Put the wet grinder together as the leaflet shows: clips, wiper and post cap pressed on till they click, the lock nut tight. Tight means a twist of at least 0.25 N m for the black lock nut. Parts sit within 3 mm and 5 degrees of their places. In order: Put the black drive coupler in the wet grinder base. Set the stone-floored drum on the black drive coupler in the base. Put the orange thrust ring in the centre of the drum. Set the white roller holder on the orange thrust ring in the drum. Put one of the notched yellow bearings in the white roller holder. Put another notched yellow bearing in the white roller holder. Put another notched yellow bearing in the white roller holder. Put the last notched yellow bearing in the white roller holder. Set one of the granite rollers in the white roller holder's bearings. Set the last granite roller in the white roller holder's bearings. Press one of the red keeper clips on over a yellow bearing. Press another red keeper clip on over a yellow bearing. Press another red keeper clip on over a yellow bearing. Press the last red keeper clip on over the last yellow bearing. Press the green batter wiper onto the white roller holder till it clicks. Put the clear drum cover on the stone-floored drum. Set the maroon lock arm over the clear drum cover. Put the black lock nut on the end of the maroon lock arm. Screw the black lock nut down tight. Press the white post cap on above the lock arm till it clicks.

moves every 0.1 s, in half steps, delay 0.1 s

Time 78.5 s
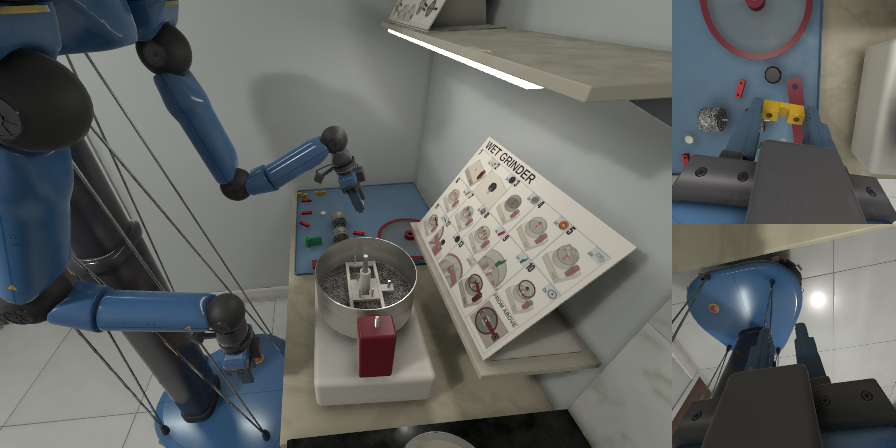C537 R442684345500600500508500400026e366602340 L517637457533594504489508401046e424612452

L518452383518572498500
L512452385516568498500
L508452384514564498500
L504452384512560497500
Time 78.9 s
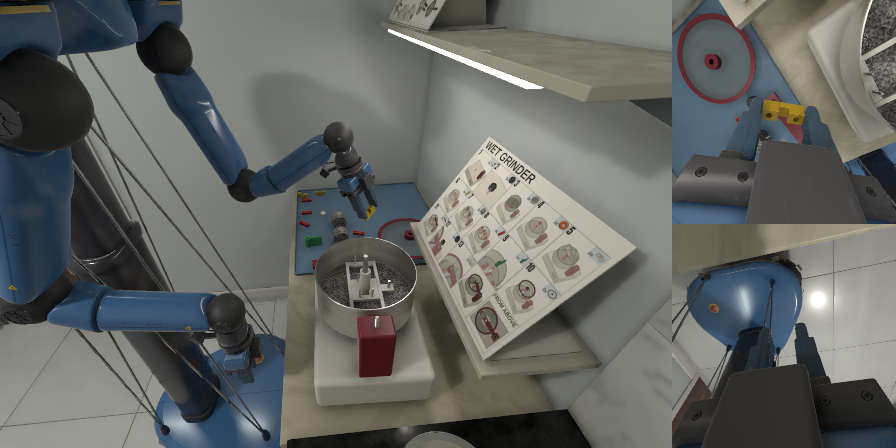C537 R442684345500600500508500400026e366602340 L521625428534594499435523428046e432609445

L500452383512558497500
L494454384510552497500
L490456384508546497500
L486464382504542496500
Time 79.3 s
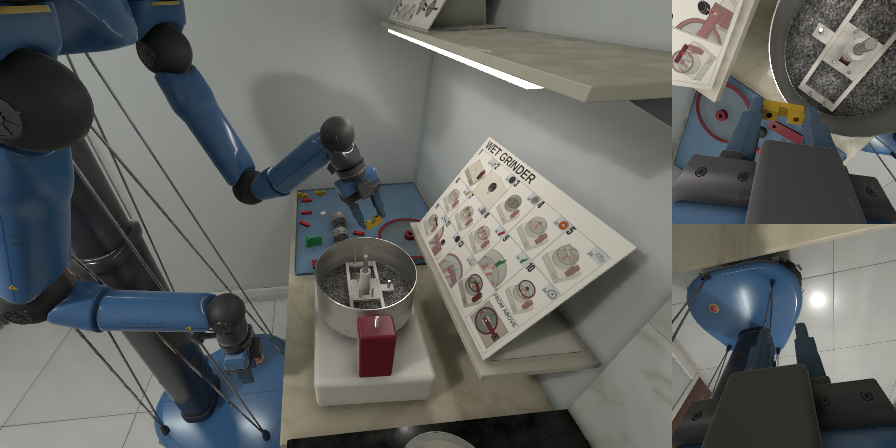C537 R442684345500600500508500400026e366602340 L520615402535594493412530464046e439605435

L482474383502538498500
L480496399502528498500
L481524419500520498500
L486556448502512504500
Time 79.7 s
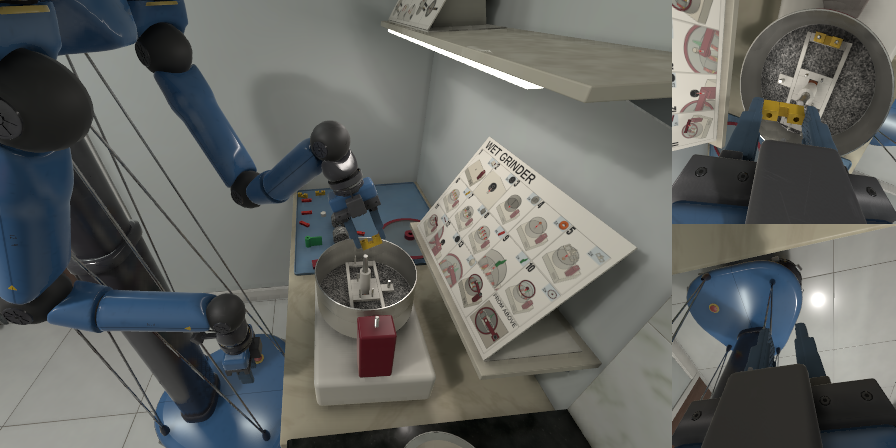C537 R442684345500600500508500400026e366602340 L516612378534593487406532488046e442601424

L493580475505506511500
L499580492515502524500
L500566498528500540500
L500552500529500542500
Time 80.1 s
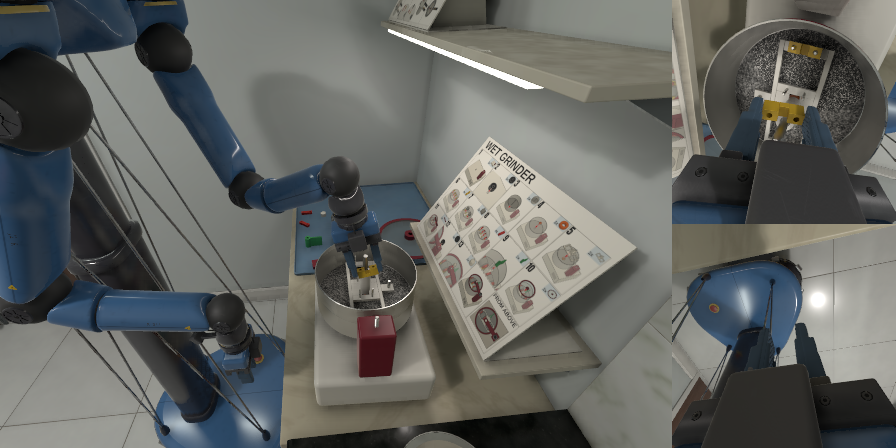C537 R442684346500600500508500400026e366602340 L515628373520598495402519495046e442600421

L500548500523500531500
L500534500512500518500
L498512502
hold
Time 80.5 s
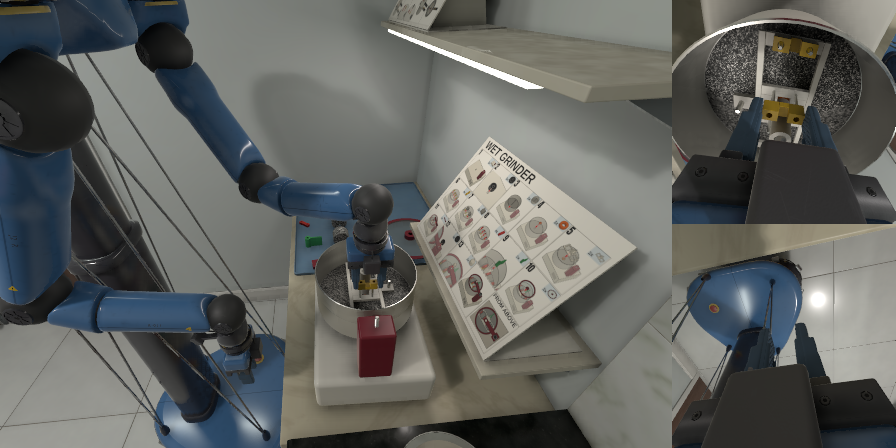C537 R443684345500600500508500400026e366602340 L515637372499600509400500497046e452591414

hold
L500500502500498500500
L500506500
L500514500502496500500
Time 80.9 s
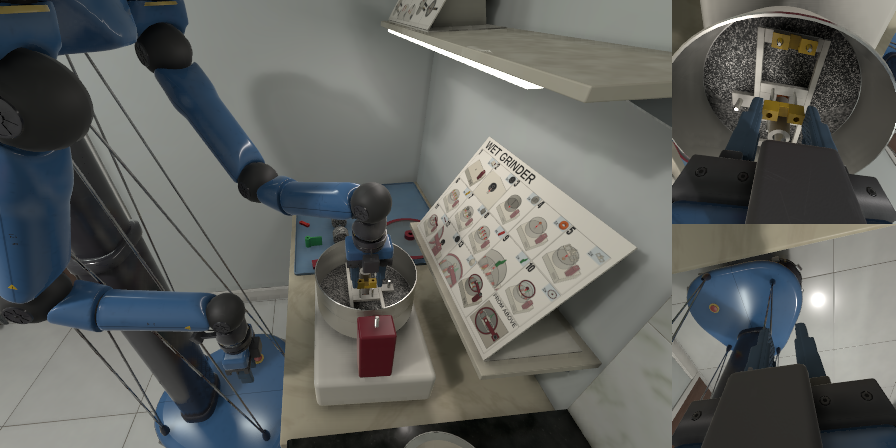C537 R442684346500600500508500400026e366602340 L515637373500600509400500496046e452591414

L500518502
L500518502
L500524502
L500530500
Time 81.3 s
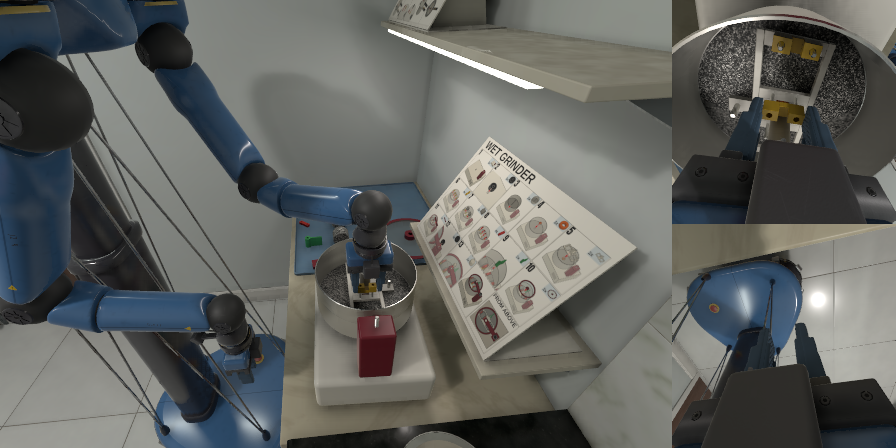C537 R442684345500600500508500400026e366602340 L515641373499600509400500494046e451591415

L500526500
L500518500
L500510500
hold
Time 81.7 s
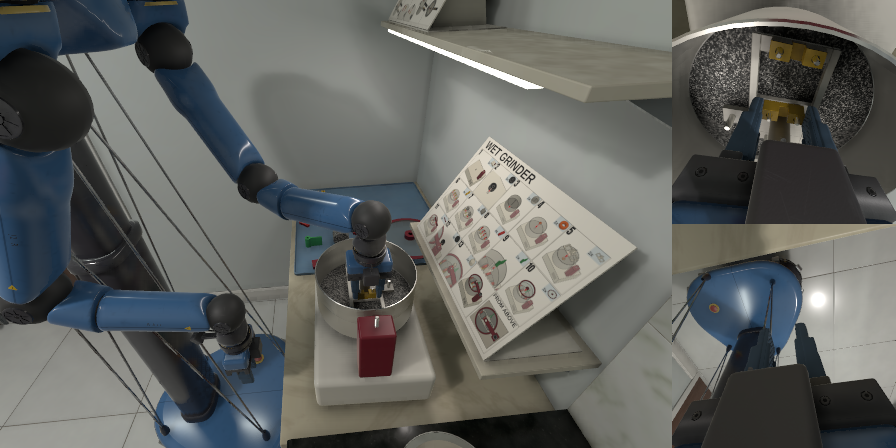C537 R442684345500600500508500400026e366602340 L515646373499600509400500494046e451591415

hold
hold
L500504500498500502510
L500504500498500502509
L500504502500500500500
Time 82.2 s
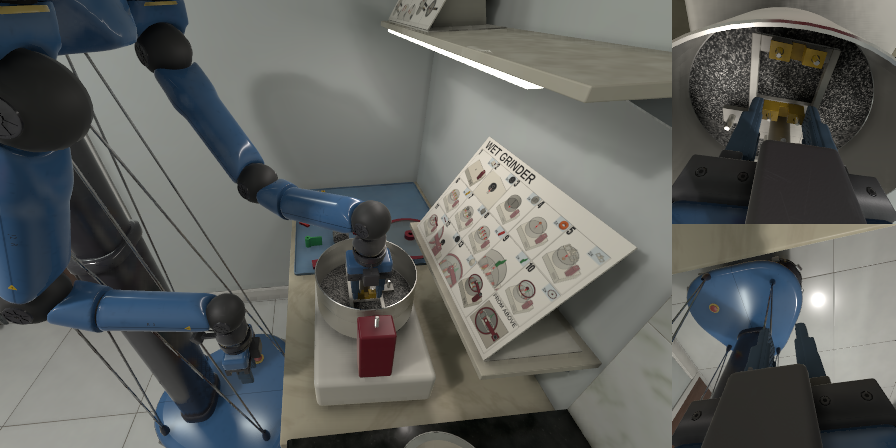C537 R442684345500600500508500400026e366602340 L515646373499600509400500494046e451591415

hold
hold
hold
hold
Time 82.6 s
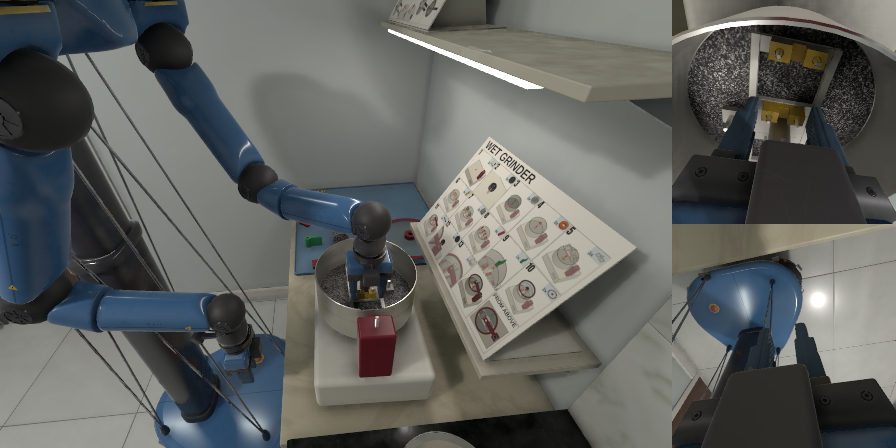C537 R442684345500600500508500400026e366602340 L515646373499600509400500494055e451592415

hold
L500476500495500493503
L500454502490500485500
L497450506481498472500
L497454508472498460500
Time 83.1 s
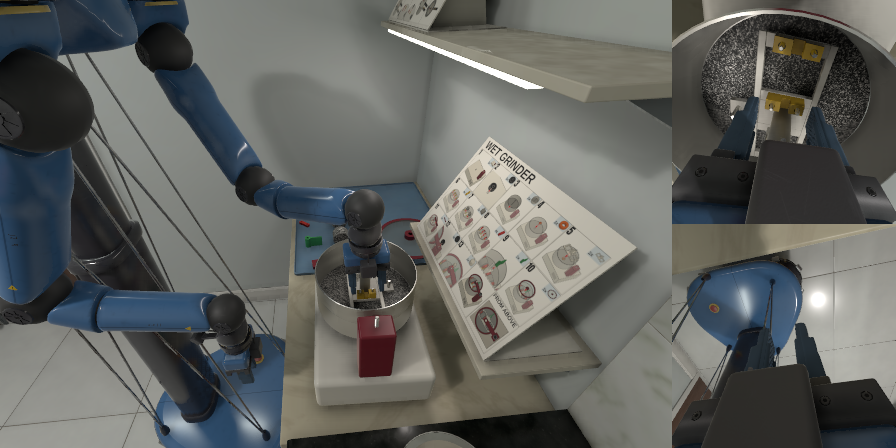C537 R443684345500600500508500400026e366602340 L515640373508600503401508494057e448594417

L494448517474496461500
L494436534481494472500
L489440557488486484500
L484458583495476495500
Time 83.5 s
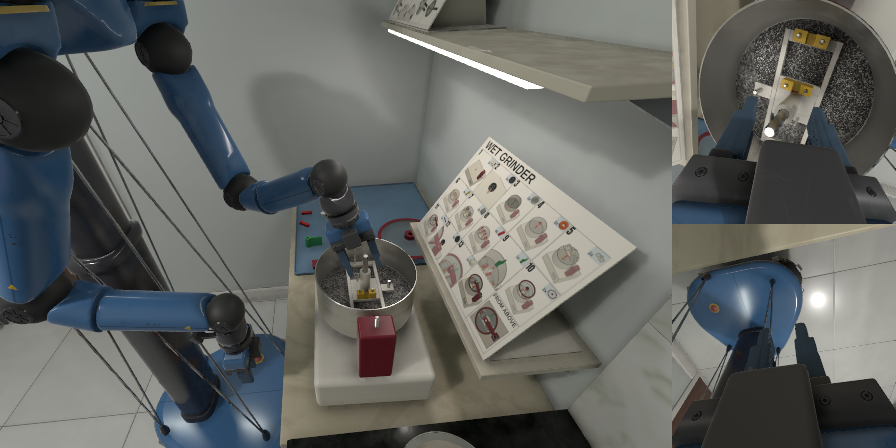C537 R442684346500600500508500400026e366602340 L513627379533594487406531486058e436605427

L480478604494468501500
L476492618492460501500
L473500624490454503500
L473506624488450503500
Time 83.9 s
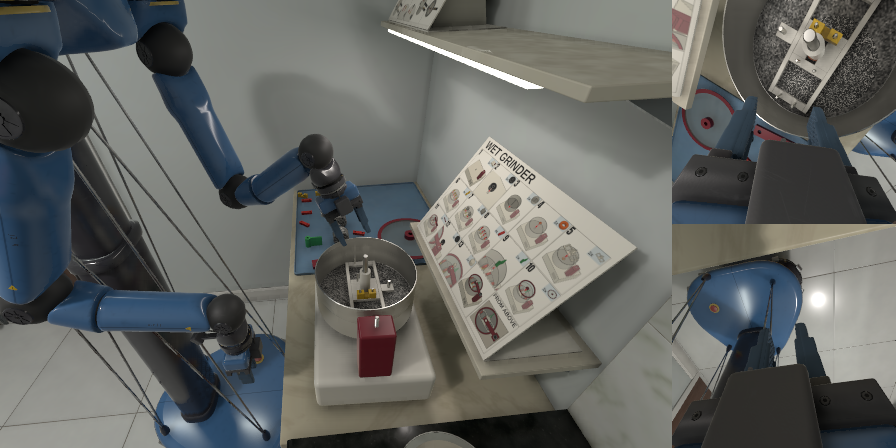C537 R443684345500600500508500400026e366602340 L509623402536593491413530460058e428609437

L475518622486444500500
L476530620486440500500
L478538618484440500500
L478542616482438498500
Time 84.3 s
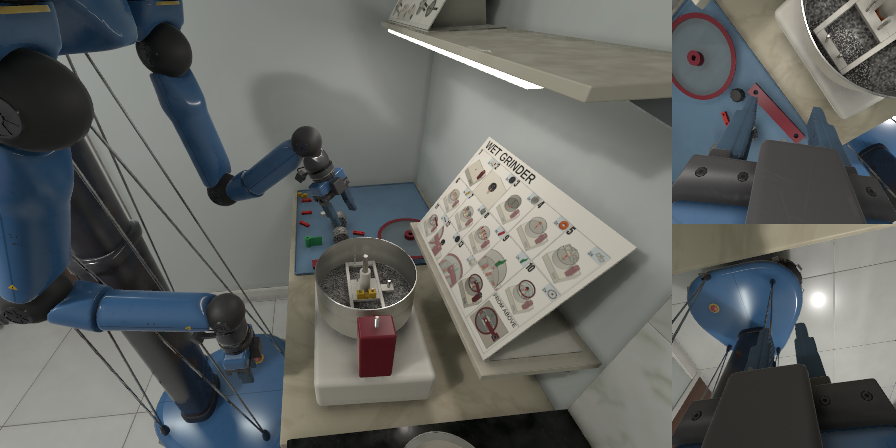C537 R442684345500600500508500400026e366602340 L503627429539592495438522425058e415613447

L476542616482436496500
L476542618482434496500
L476544618483432494500
L478544618483430492500
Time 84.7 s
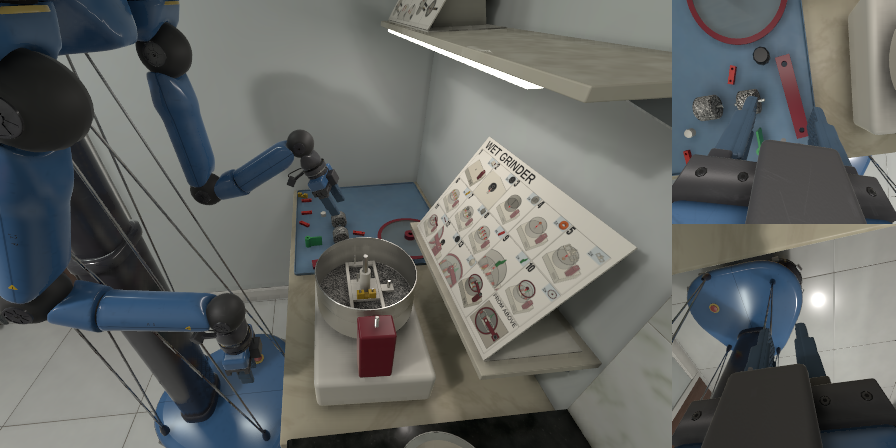C537 R442684345500600500508500400026e366602340 L499635451542591501476512404058e401614451

L478544618485430492500
L478544618485430490500
L478544620487432488500
L476544620487432490500
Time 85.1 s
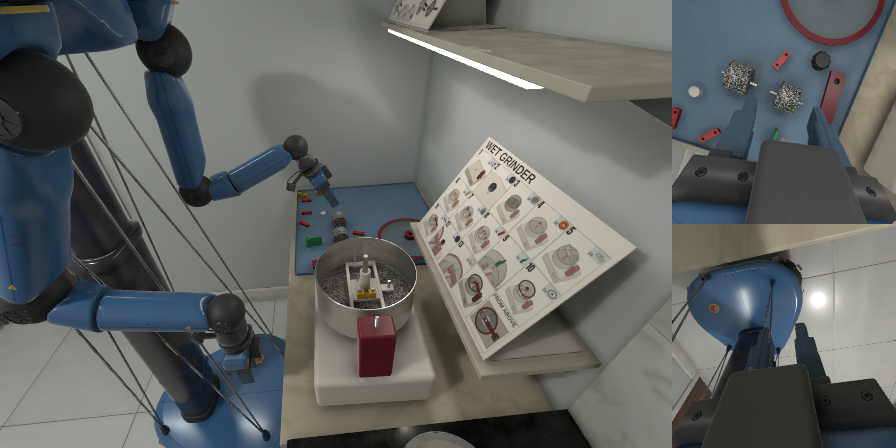C537 R442684345500600500508500400026e366602340 L493646481545588513534497406058e394614448

L476542620489432491500
L476542620491434489500
L476544620491436491500
L474544620491438493500
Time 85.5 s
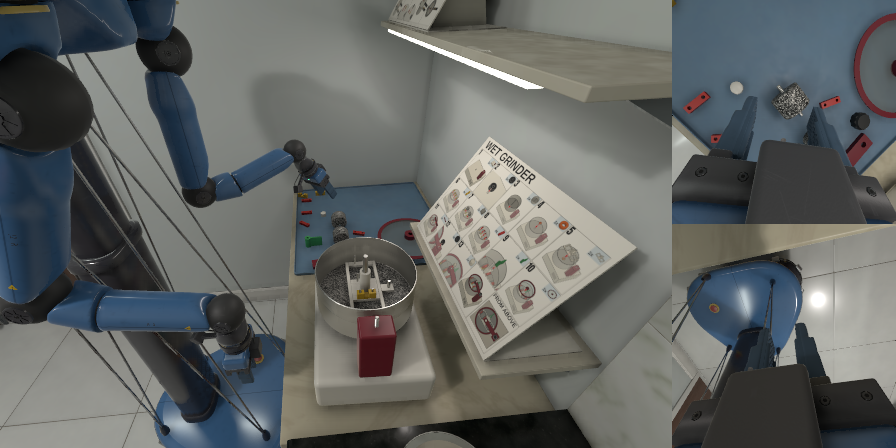C537 R442684345500600500508500400026e366602340 L488655507542587527574485435058e397614447

L474542620488442503500
L474542618480446518500
L476540614475450527500
L479540610470456531500
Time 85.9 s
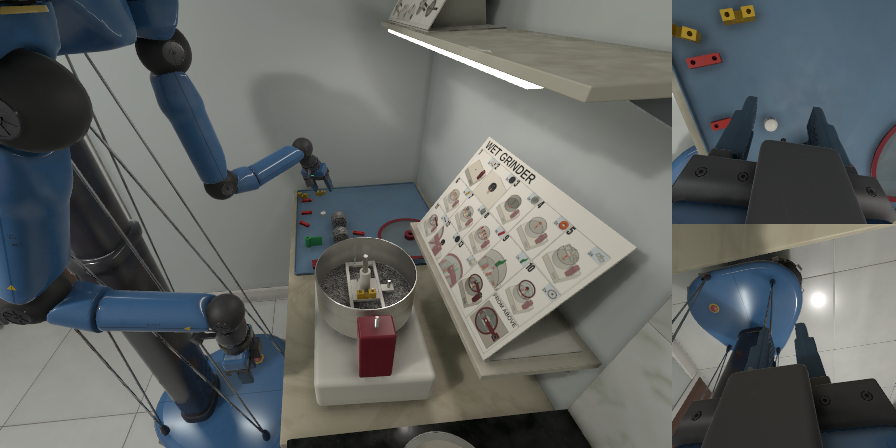C537 R442684345500600500508500400026e366602340 L483665533523593530595485474058e409614457

L479536606475462527500
L478532604484468516500
L479528588493474507500
L482520566500482504500
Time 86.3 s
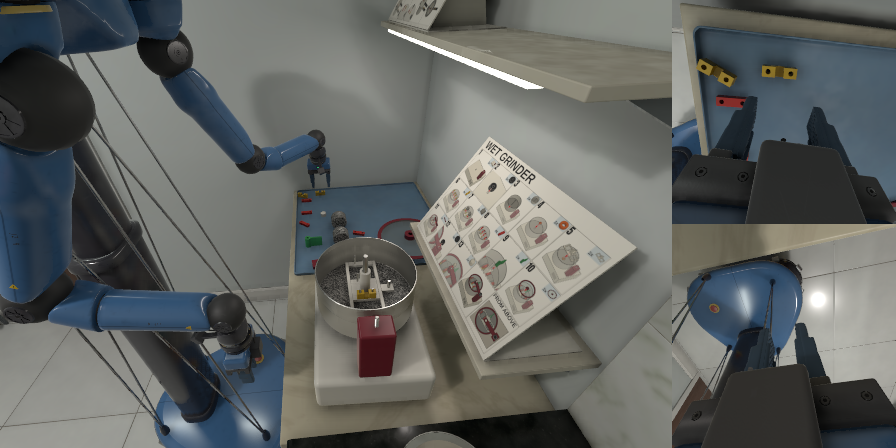C537 R443684346500600500508500400026e366602340 L478673556501599517600499502058e427605482

L487512541502490502500
L494504517
hold
hold
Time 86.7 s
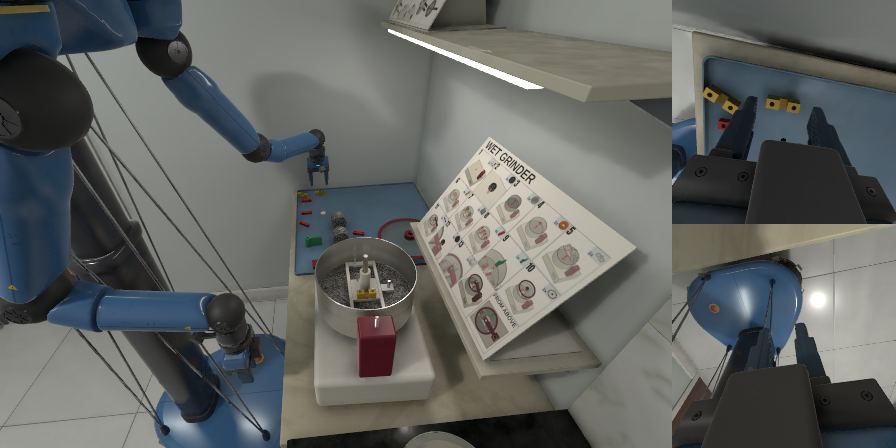C537 R442684345500600500508500400026e366602340 L476676564498599517600500509058e431599491

L502524498500502498500
L502544496
L502546498500502500500
L502536500
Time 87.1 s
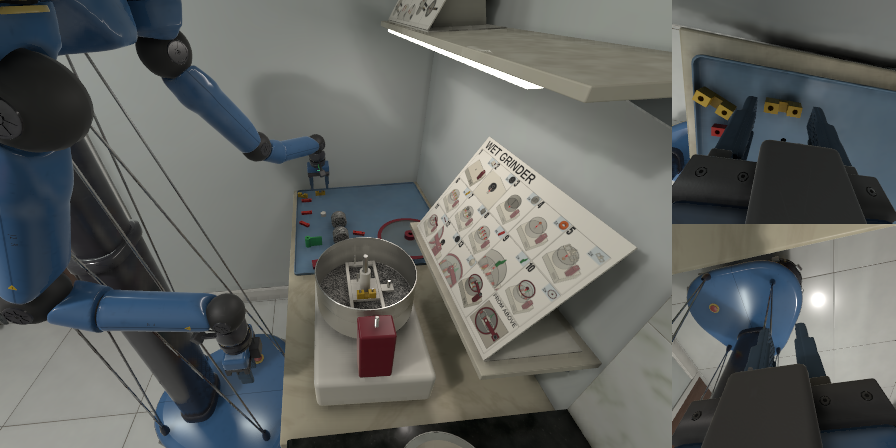C537 R442684345500600500508500400026e366602340 L476682563499599517600499508058e432599492

L500520498
hold
L500498500
hold
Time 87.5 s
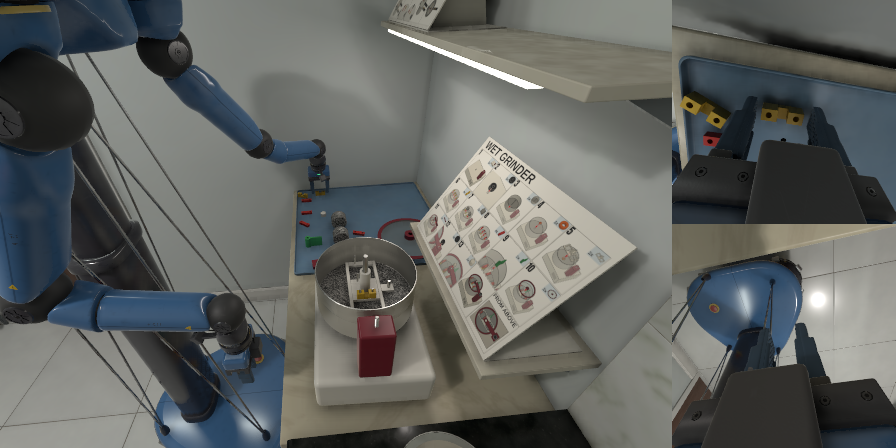C537 R442684346500600500508500400026e366602340 L476686563499599517600500508058e434597494

L500500500500500500460
L500500500500500500460
L500498500500500500460
L500498500500500500460
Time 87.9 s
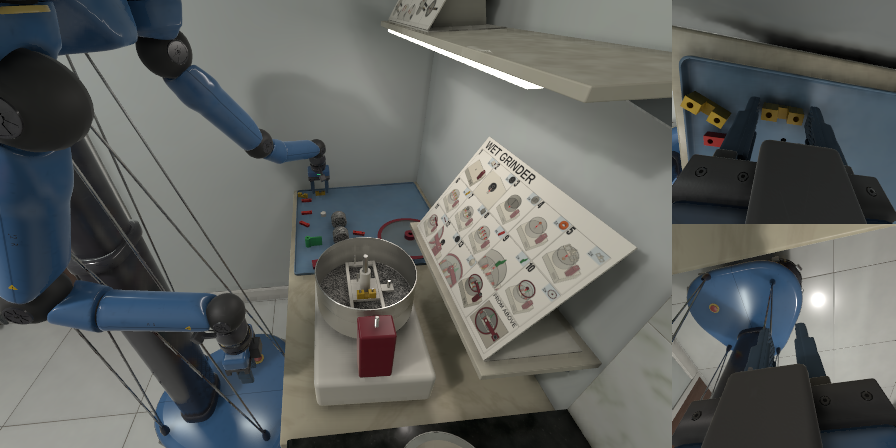C537 R442684345500600500508500400026e366602340 L476686563499598517600500508046e434597494

L500500500500500500490
L500500500500500500490
L502496498500500500490
L509480491500502500500
L519460478500506500500
